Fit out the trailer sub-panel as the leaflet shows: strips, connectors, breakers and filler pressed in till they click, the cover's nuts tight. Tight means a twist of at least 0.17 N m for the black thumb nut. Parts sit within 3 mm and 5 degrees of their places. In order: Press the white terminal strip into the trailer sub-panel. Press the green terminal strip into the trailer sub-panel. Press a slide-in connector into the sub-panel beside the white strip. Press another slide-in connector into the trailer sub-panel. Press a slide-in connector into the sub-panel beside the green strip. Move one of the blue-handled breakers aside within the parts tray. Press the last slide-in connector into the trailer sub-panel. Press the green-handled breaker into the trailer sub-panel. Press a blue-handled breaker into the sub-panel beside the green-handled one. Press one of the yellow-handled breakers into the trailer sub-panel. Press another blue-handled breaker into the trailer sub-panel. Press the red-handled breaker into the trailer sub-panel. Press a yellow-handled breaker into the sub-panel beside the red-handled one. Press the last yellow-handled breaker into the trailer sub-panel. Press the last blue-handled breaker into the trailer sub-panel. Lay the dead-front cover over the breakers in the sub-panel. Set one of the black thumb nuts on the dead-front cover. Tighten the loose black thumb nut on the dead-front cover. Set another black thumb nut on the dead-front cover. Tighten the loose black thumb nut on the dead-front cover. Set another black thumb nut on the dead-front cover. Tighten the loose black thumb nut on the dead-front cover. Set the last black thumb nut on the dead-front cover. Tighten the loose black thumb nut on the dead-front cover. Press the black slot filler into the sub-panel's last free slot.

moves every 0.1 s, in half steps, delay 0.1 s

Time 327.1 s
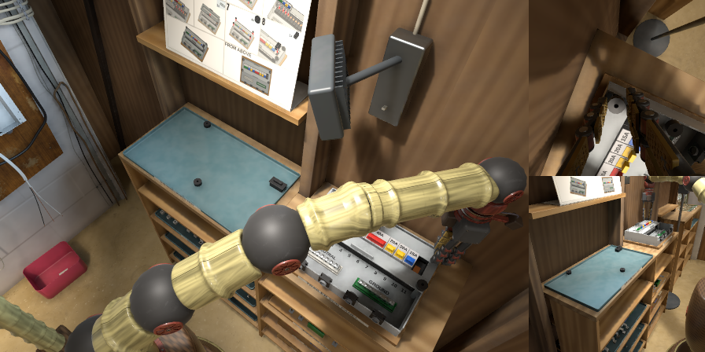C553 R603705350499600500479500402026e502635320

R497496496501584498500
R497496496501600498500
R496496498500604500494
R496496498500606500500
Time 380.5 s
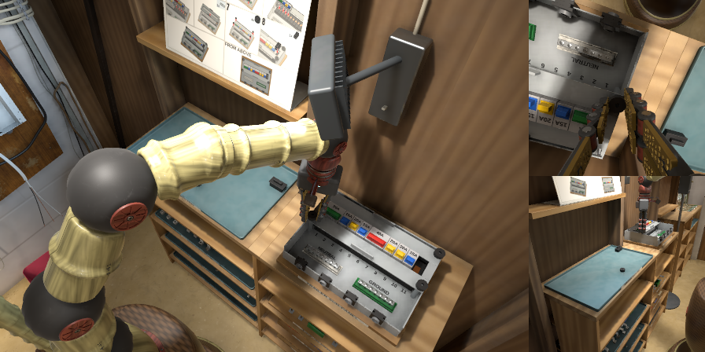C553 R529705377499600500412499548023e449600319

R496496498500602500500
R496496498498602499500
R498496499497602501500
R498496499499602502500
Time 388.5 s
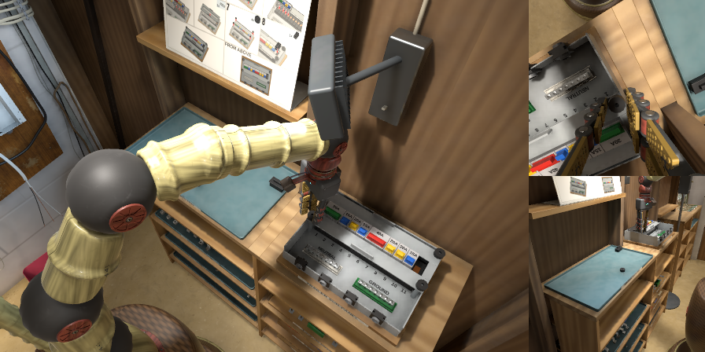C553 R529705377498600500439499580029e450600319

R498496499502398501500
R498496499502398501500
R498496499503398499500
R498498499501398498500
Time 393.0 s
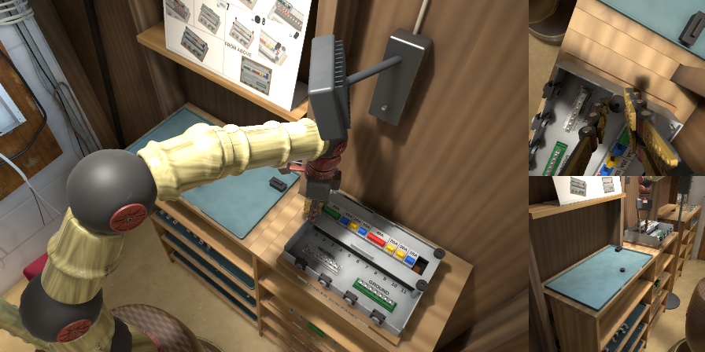C553 R529705377498600500516500599023e450600319

Re505494503
hold
hold
R500496500501494498510
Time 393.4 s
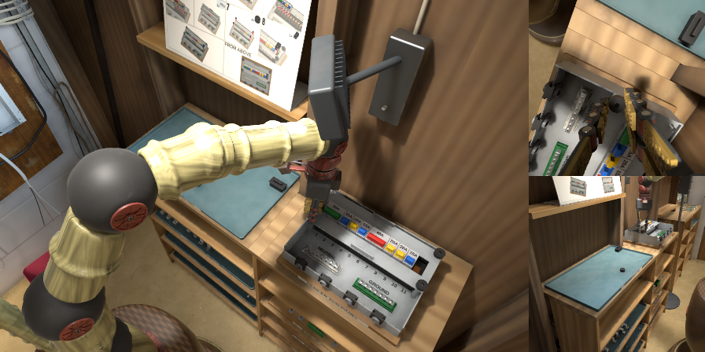C553 R529705377498600500516501599023e450600319

R500496500500488500507
R500496500500474500500
R500496500501456498500
R500496500503430499500
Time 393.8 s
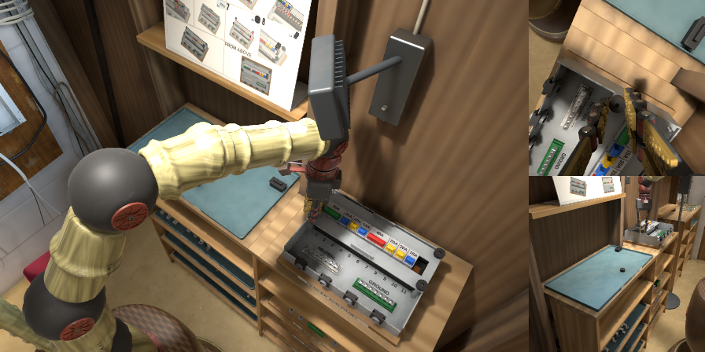C553 R529705377498600500503500600025e450600319

R497498496502408501500
R497498496500400500500
R496496498500398500500
R498496499502398501500
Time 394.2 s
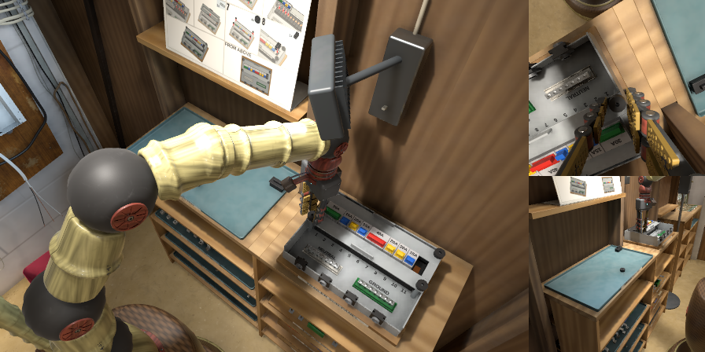C553 R529705377498600500440499580030e450600319

R498498499502398501500
R499498497500398500500
R498496499501398498500
R498496499502398501500
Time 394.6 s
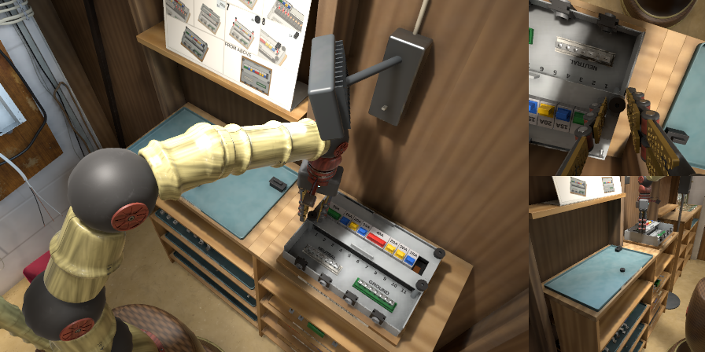C553 R529705377498600500403498524030e450600319

R498496499502398501500
R498498499502398501500
R498498499502398501500
R498496499503398499500
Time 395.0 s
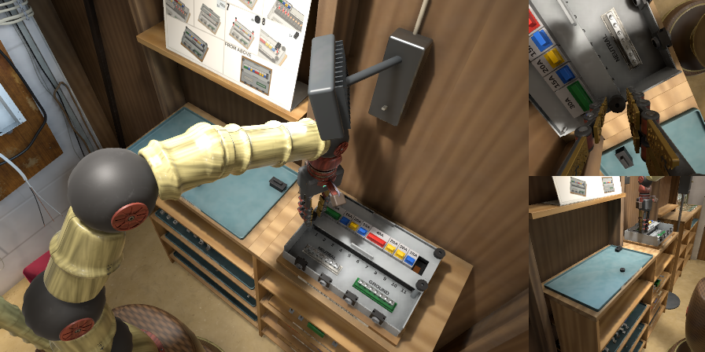C553 R529705377498600500419498442030e450600320

R498496499503398499500
R498496499500398500500
R498498499500398500500
R498496499502398501500
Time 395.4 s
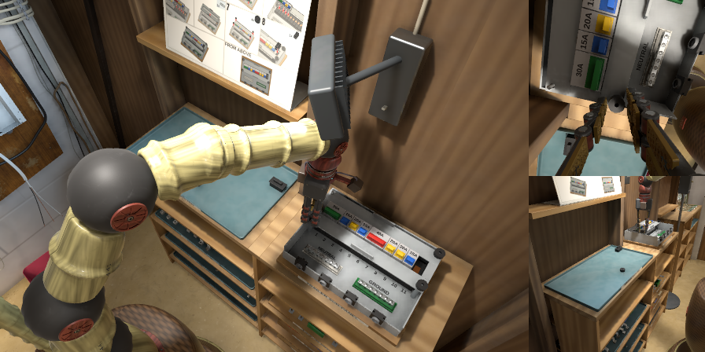C553 R529705377498600500472499404030e450600319

R499496497502406501500
R499496497503442499500
R498496499501480498500
hold
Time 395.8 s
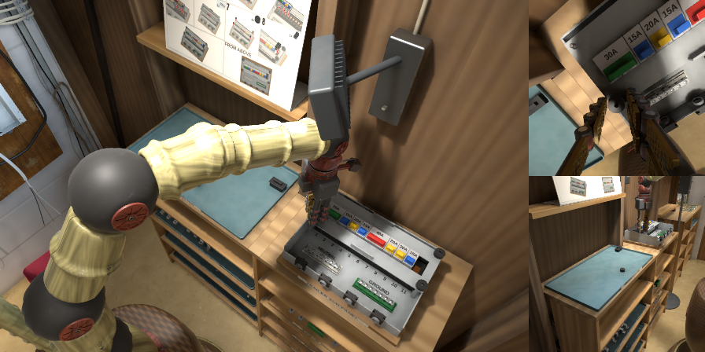C553 R529705377498600500535501406030e450600319

R498496499500500500500
R498498499
hold
R498498499500502500489
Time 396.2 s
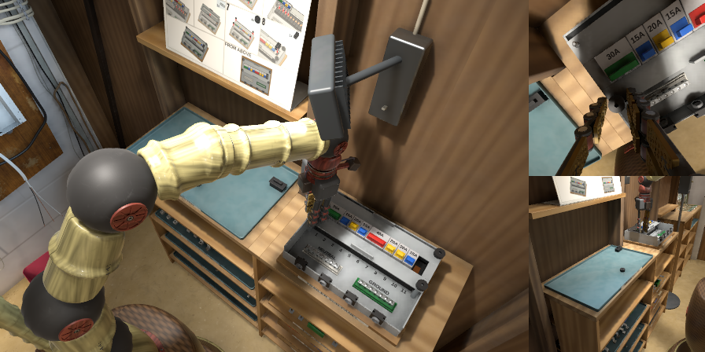C553 R529705377498600500536500407030e450600319

R498496499500504500500
R498496499500510500500
R498496499500524500500
R498498499500542500500
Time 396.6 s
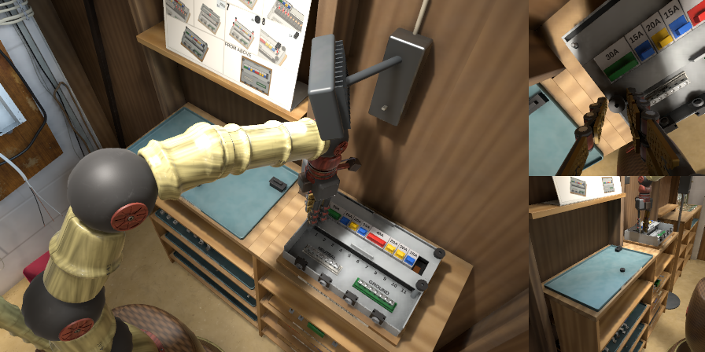C553 R529705377498600500532500405028e450600319

R499498497498568499500
R499498497498590499500
R499498497498600499493
R499498497498602499504
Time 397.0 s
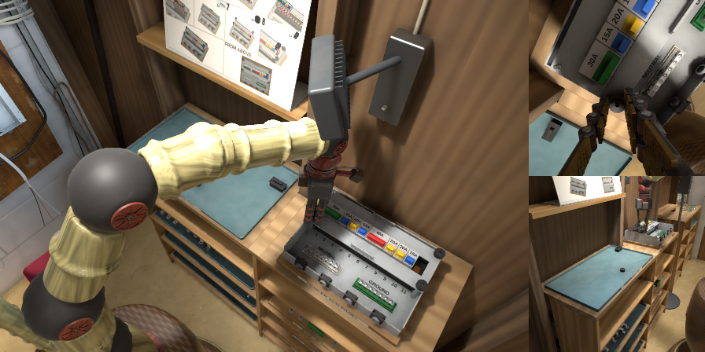C553 R529705377498600500485499401023e450600319

R497496496498602499500
R497496496498602499500
R498496499500602500500
R498496499499602502500
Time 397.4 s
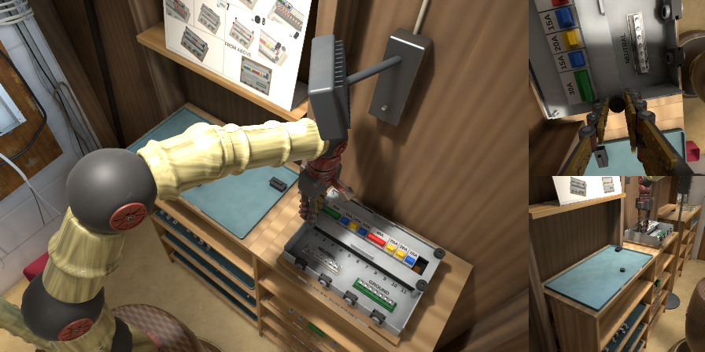C553 R529705377499600500415499447023e449600319

R498496499497602501500
R498496499498602499500
R498496499500602500500
R498496499500602500500
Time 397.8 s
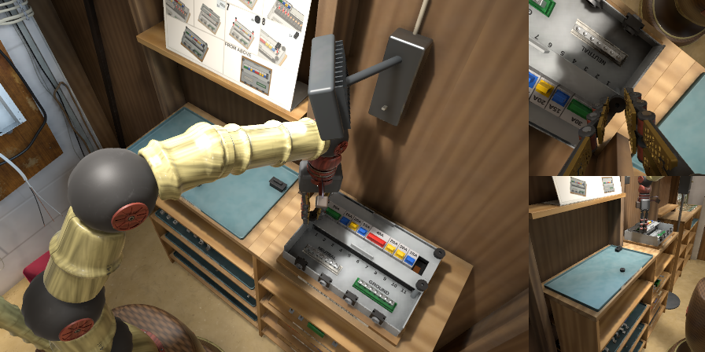C553 R529705377498600499401498512023e450600319

R498496499498602499500
R498496499498602499500
R498496499498602499500
R498498499499602497500
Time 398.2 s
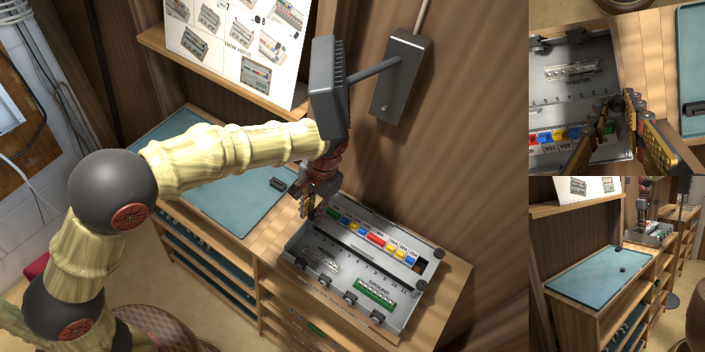C553 R529705377498600500444499583023e450600319

R500496500499602497500
R500496500498596499500
R500496500500560500500
R500496500500522500500
